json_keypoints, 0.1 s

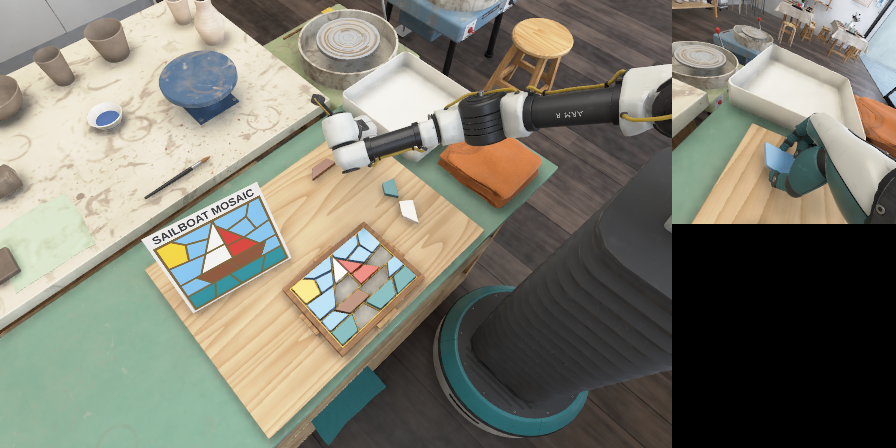R 158 -749 45, -3 -29 -96, -100 4 2, 18, tips 15 22 124, 15 67 125, 6 44 70, -10 40 62, -21 39 56. Base. Camera 701 -212 924, -32 -37 -87, -74 68 -1
{"arm": {"points": [162.5, -714.1, 159.3, 177.6, -749.9, 44.2, 139.2, -748.2, 45.1], "thumb": [15.2, 21.9, 124.4], "index": [15.3, 66.9, 125.4], "middle": [6.4, 43.8, 69.8], "ring": [-10.1, 40.3, 62.0], "little": [-20.8, 39.4, 55.8]}, "base": [0.0, 0.0, 0.000]}

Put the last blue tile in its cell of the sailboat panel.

{"arm": {"points": [172.2, -703.7, 175.9, 182.0, -738.5, 60.8, 158.5, -738.9, 61.4], "thumb": [16.3, 37.8, 120.5], "index": [17.2, 53.1, 121.9], "middle": [6.5, 43.8, 66.8], "ring": [-10.1, 40.3, 59.0], "little": [-20.9, 39.4, 54.4]}, "base": [-0.2, 0.0, 0.000]}
